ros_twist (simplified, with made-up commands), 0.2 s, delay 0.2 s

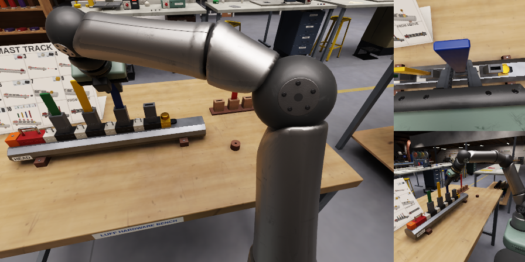R 539 286 1065, 61 2 -79, 3 -100 0, 23. Base. Head -10 41. Camera 16 136 1330, 74 -13 -66, -17 -99 0

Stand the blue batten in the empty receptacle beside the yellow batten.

twist: {linear: {x: -0.001, y: 0.000, z: -0.023}, angular: {x: 0.00, y: 0.00, z: 0.00}}
gripper: {position: 0.013}
cmd_vel: {linear: {x: 0.000, y: 0.000}, angular: {z: 0.00}}
head: {pan: 0.00, tilt: 0.00}
